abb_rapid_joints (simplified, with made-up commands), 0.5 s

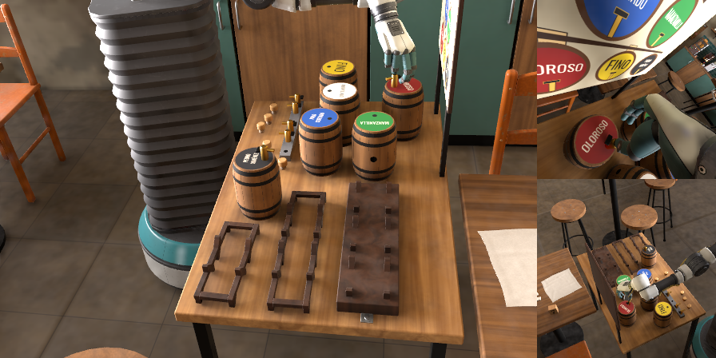R joints 54 13 35 -26 -76 68, 618 -465 200, -2 1 -100, 26 -96 -2, 34, tips 15 22 124, 24 71 125, 6 71 125, -10 40 66, -21 39 60. Torso joints 427. Base. Camera 235 -1785 918, 1 80 -60, 99 -8 -10
MoveAbsJ [54.3,13.1,35.2,-26.0,-75.6,68.1], v10, fine, tool0;
g_MoveTo 34.3;
Set_thumb [14.7,21.8,124.1];
Set_index [23.8,70.9,125.4];
Set_middle [6.3,71.4,125.2];
Set_ring [-9.7,40.3,65.7];
Set_little [-21.4,38.7,59.6];
Set_torso [427.2];
Set_base [0.0,0.0,0.0];

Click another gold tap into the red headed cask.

MoveAbsJ [55.7,12.9,27.6,-27.1,-70.1,71.0], v80, fine, tool0;
g_MoveTo 33.3;
Set_thumb [15.4,22.9,124.9];
Set_index [23.7,70.6,124.8];
Set_middle [6.2,71.0,125.2];
Set_ring [-9.8,39.9,65.9];
Set_little [-21.0,39.2,59.3];
